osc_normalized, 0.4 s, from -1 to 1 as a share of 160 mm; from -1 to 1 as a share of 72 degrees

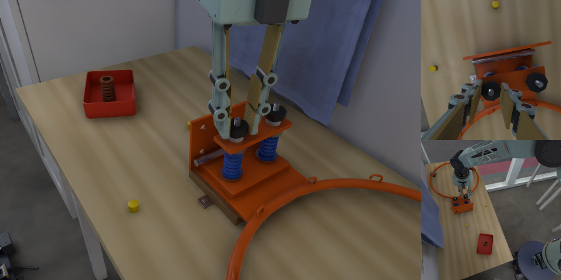R 689 671 161, 0 0 -100, 32 95 0, 34. Camera 1007 358 465, -61 50 -62, 60 80 5

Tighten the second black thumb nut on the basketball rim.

[0.000, 0.000, 0.000, -0.001, -0.007, -0.490, 0.72]
